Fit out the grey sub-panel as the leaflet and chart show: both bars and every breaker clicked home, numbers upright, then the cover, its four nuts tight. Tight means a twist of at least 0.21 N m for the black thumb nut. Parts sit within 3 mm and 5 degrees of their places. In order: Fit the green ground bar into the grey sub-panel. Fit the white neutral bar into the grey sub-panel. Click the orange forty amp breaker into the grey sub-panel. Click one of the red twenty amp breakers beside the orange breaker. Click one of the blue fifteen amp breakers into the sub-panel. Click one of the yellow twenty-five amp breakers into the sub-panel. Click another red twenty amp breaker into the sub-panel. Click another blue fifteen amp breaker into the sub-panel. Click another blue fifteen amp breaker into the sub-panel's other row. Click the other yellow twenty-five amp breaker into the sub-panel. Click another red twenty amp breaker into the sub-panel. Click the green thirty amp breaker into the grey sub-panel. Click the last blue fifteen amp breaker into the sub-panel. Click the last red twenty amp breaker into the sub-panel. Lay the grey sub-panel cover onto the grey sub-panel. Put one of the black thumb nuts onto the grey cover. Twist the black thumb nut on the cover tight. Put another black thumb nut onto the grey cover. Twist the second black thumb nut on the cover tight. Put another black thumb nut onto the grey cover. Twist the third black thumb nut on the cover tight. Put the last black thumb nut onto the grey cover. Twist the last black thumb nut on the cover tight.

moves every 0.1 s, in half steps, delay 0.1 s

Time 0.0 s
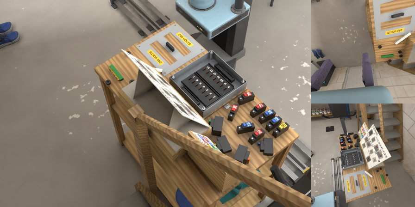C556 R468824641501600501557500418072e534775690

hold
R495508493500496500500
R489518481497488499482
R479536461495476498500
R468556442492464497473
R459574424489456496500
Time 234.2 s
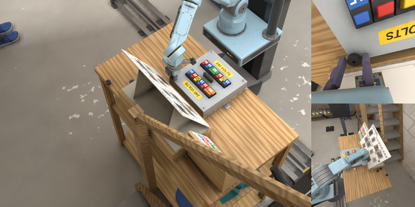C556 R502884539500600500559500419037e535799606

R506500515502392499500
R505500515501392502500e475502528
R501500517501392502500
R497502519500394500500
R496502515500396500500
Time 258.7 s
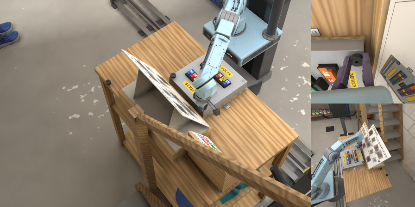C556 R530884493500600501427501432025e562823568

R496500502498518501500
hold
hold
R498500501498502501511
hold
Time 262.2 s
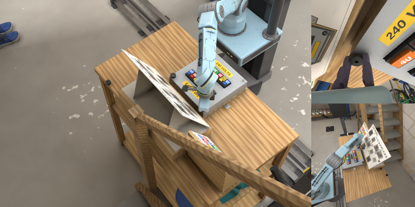C556 R533883499500600500516500599025e545818578

R501500497498528501500
R503500497500552500500
R504500494500576500500
R506500493500594500500
R505500491500604500500
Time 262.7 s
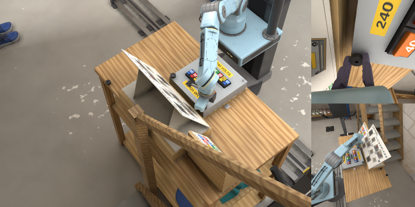C556 R534884498500600500557500582025e547817577

R504500489500606500500
R502500488500606500500
R501500487499608498500
R499500487497610499500
R496500486497610499500
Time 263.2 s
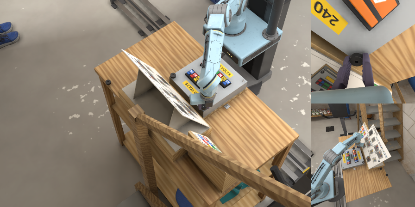C556 R535884495500600500600500497025e553818574

R494500487499610498500
R491500489499610498500
R490500491497612499500
R488500492497610499500
R489500494497610499500
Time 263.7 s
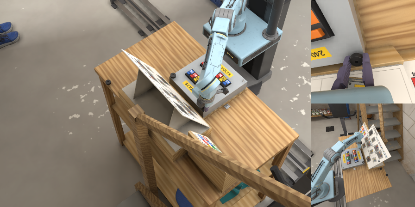C556 R534884493500600500548501412025e558821570

R488500497497610499500
R488500499497608499500
R487500501497610499500
R488500503497608499500
R493500503498588501500e504498500
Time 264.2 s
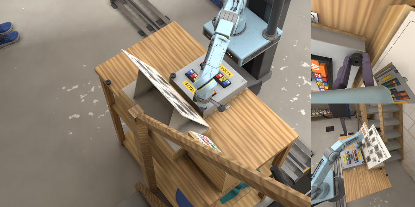C556 R530884493500600501448501415025e561823568

R495500502498564501500
R496500502498536501500
R499500498498512501500
hold
hold
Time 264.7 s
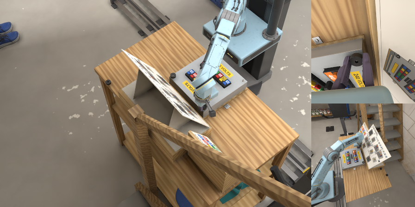C556 R530884494500600501418500443025e562822568

R499500498498498501511
hold
hold
R502498499500500500500
R500500496500490500500
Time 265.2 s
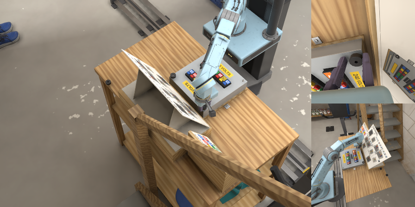C556 R530884494500600500418500442036e562822568

R496500491500468500500
R498500490500440500500
R505500491501414502500
R514500492501396502500
R517502495500392500500
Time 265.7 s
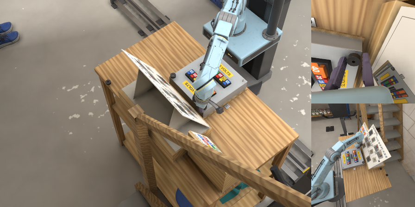C556 R530884492500600500459500409036e560824568

R515500500500392500500
R514500503501392502500
R515500504501390502500
R514500507501392502500
R512498512500392500500
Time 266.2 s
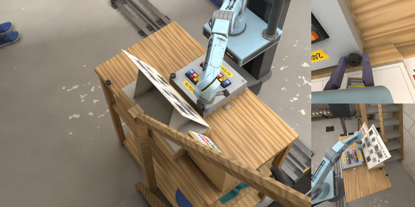C556 R534884492500600500558500419036e558823569

R510500513500392500500
R505500515501390502500
R503500516501392502500
R501500517500392500500
R496500517500394500500
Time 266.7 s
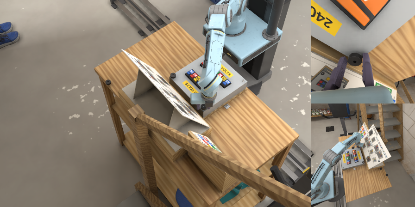C556 R536884496500600500600500510036e554818574

R493500514501396502500
R490500513501398502500
R490500511500398500500
R487500506500408500500
R488500498500426500500
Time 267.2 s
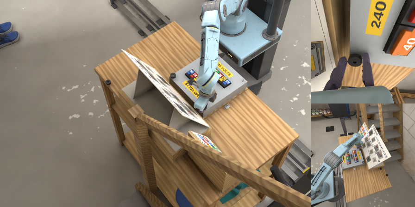C556 R534883499500600500547500588036e548816578

R491500493500448500464
R494500496500476500500
R497500497500494500500
hold
hold
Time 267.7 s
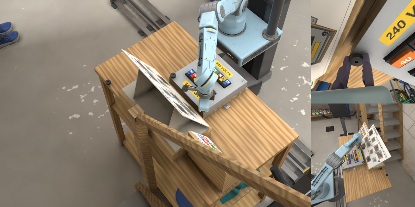C556 R533884499500600500517500599025e546818578

hold
R499500498500510500500
R501500497500532500500
R503500497500556500500
R504500494500580500500
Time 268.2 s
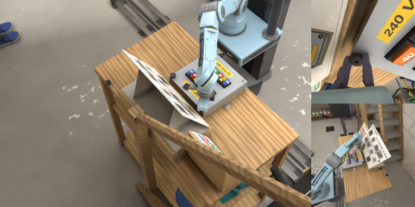C556 R533884499500600500532500595025e546817578

R506500493500598500500e512500493
R504500489500604500500
R503500488497606499500
R502500488497606499500
R499500487500608500500
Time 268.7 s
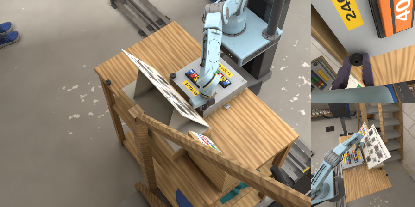C556 R535884497500600500594500533025e551817576

R496500486500610500500
R494500487499610498500
R493500488497610499500
R491500489497612499500
R489500490497612499500
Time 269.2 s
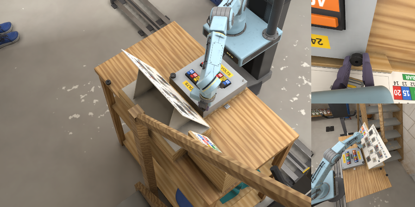C556 R535884494500600500577500437025e556820572

R488500492497612499500
R487500495497610499500
R486500497497610499500
R487500499497612499500
R487500501497612499500
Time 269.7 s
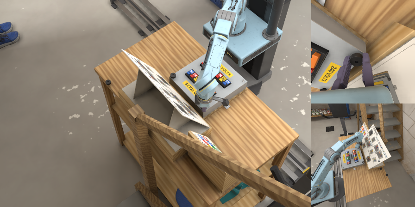C556 R532884493500600501484501401025e560823569

R488500503498606501500
R491500504498586501500
R495500502498560501500
R496500502498530501500
R497500499498510501500
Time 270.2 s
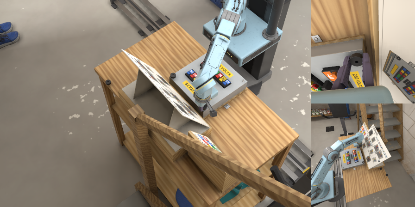C556 R530884494500600501419501441025e563823568

hold
hold
R499500498498498501511
hold
hold
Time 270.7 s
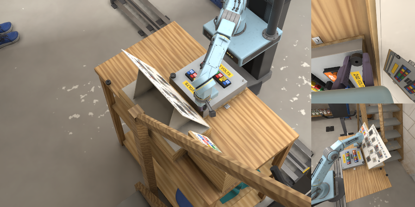C556 R530884494500600500418500442027e563822568

hold
R499500498500496500500
R497500493500476500500
R498500490500450500500
R506500489500420500500
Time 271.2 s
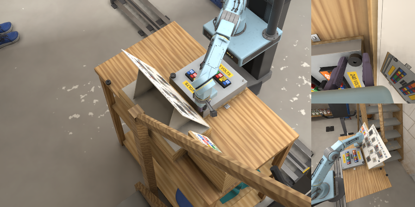C556 R529884493500600500427500432036e562823568

R511500491501400502500
R515502495501394502500
R516500497500390500500
R516500502500392500500
R515500504501390502500
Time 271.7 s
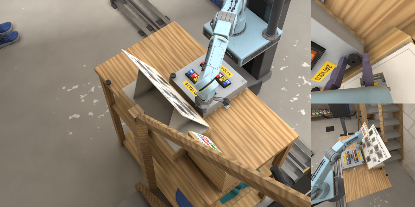C556 R533884491500600500514500401036e559824568

R516500506501390502500
R513500510501390502500
R508500514500392500500
R507500516500394500500
R503500516501390502500
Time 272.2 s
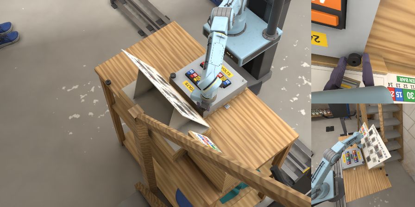C556 R536884494500600500592500462036e557820571

R501498517501390502500
R498500516500392500500e471490519
R494500516500396500500e469494520
R490500513500398500500
R490500511500400500500
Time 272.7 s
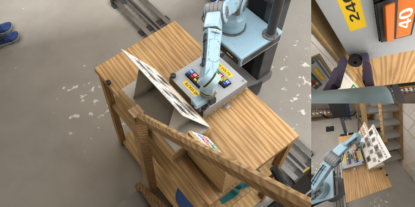C556 R536884498500600500580500560036e550816577

R488500507500404500500
R487500501501420502500
R489500494501440502464
R495500493500468500500
hold
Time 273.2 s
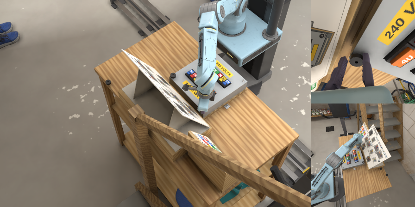C556 R533884499500600500519500598031e546818578

hold
hold
hold
R497500499500504500500
R499500498500524500500
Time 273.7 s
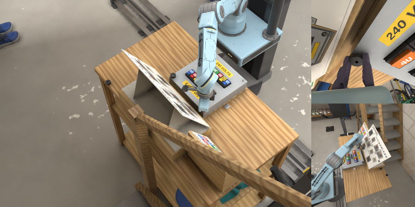C556 R533884499500600500517500599025e545818578

R503500497500548500500
R504500494500574500500
R506500493499594498500
R505500491499602498500
R504500489499606498500
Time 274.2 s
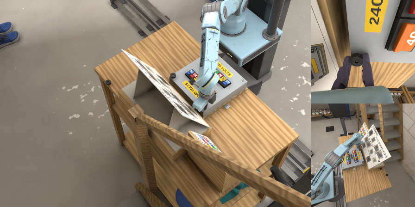C556 R535884498500600500570500571025e549817577

R503500488500608500500
R501500487500608500500
R498500486497608499500
R496500486497610499500
R493500488497610499500
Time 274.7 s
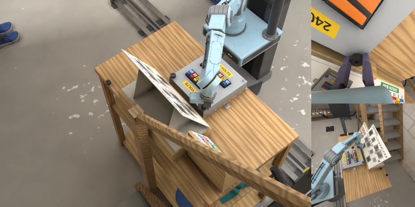C556 R535884495500600500598500480025e555818574

R491500489499612498500
R489500490499614498500
R488500492497612499500
R486500493497612499500
R486500497497612499500
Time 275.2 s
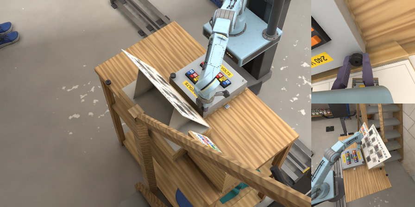C556 R533884493500600501531501405025e559822570

R487500499497612499500e505502496
R487500501497612499500e504500498
R488500503498610501500
R491500504498592501500
R493500503498570501500
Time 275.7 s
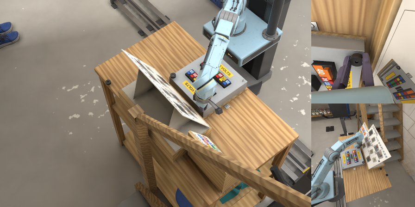C556 R530884493500600501435501424025e561823568

R495500502498540501500
R497500499498516501500
hold
hold
R499500498500502500511
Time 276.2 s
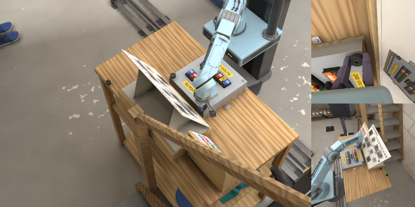C556 R530884494500600500419500441025e563823568

hold
hold
hold
R499500498498492501500
R497500493500470500500
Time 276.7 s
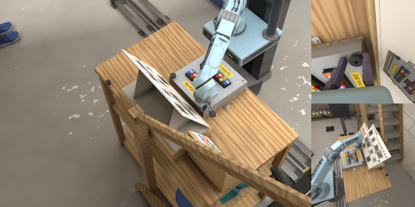C556 R529884494500600500419500441036e562823568

R500500489500446500500
R504502489500424500500
R510500493500416500500
R512500502501428502500
R509500507501450502464
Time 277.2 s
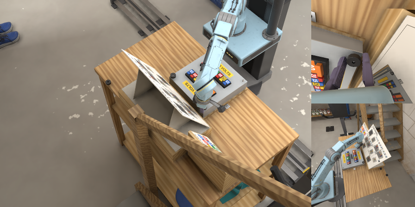C556 R531884491500600500467500406036e560825567

R504498505500476500500
hold
R500500500500500500500
hold
hold
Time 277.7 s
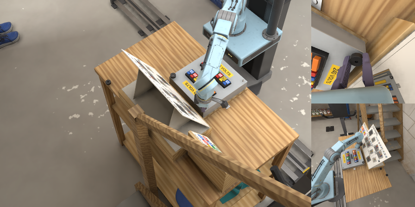C556 R532884493500600500483500401025e560823569

R499500498500504500500
R499500498500514500500
R497500499500522500500
R497500499498526501500
R497500499498524501500
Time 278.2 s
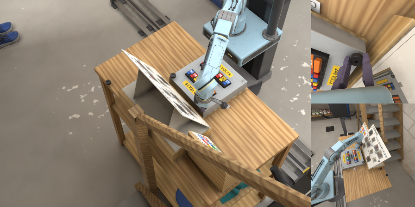C556 R531884493500600500475500403025e560823569

R499500498500516500500
hold
hold
R497500499498530501500
R496500500497552499500
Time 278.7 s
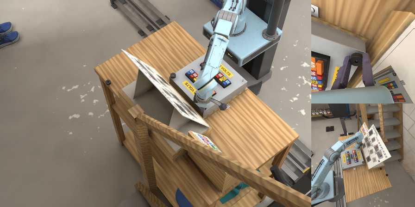C556 R531884493500600501466501406025e560823568

R497500499499538498500
R499500498500516500500
hold
hold
R499500498498502501510
